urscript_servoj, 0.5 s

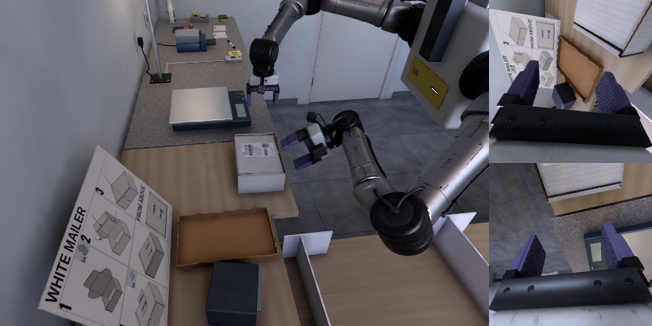R joints 101 30 -114 95 98 -71 -32, 547 -138 208, 0 0 -100, 100 7 0, 80. L joints 54 37 -85 130 -4 -96 -2, 470 117 174, 86 5 -50, -50 -3 -87, 80. Torso joints 487. Camera 615 823 741, -1 -76 -65, -100 1 0
servoj([1.7566, 0.5210, -1.9935, 1.6640, 1.7076, -1.2352, -0.5584]) # right
rq_move(38) # right
servoj([0.9379, 0.6436, -1.4862, 2.2735, -0.0612, -1.6746, -0.0396]) # left
rq_move(38) # left
set_torso([0.487])

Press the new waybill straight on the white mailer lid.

halt
